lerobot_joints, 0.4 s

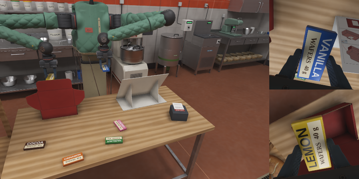R joints 97 79 -115 139 72 -75 69, 499 -367 271, 8 0 -100, 12 99 1, 49. L joints 104 33 -110 130 85 -74 97, 558 25 343, 9 1 -100, -1 100 1, 49. Torso joints 851. Base. Camera 1794 -158 841, -83 29 -48, 30 95 6
{"right_j1.pos": 97.2, "right_j2.pos": 79.1, "right_j3.pos": -115.2, "right_j4.pos": 138.7, "right_j5.pos": 72.3, "right_j6.pos": -75.1, "right_j7.pos": 68.9, "right_grip.pos": 45, "left_j1.pos": 103.8, "left_j2.pos": 32.7, "left_j3.pos": -110.5, "left_j4.pos": 129.6, "left_j5.pos": 85.2, "left_j6.pos": -73.6, "left_j7.pos": 97.0, "left_grip.pos": 45, "t1.pos": 851.2, "forward.pos": 0.0, "left.pos": 0.0, "turn_left.pos": 0.0}

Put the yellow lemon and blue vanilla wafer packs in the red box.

{"right_j1.pos": 89.6, "right_j2.pos": 72.6, "right_j3.pos": -119.1, "right_j4.pos": 129.6, "right_j5.pos": 64.6, "right_j6.pos": -65.5, "right_j7.pos": 63.7, "right_grip.pos": 40, "left_j1.pos": 103.1, "left_j2.pos": 27.6, "left_j3.pos": -109.0, "left_j4.pos": 129.7, "left_j5.pos": 85.0, "left_j6.pos": -73.7, "left_j7.pos": 103.2, "left_grip.pos": 40, "t1.pos": 851.8, "forward.pos": 0.0, "left.pos": 0.0, "turn_left.pos": -0.1}
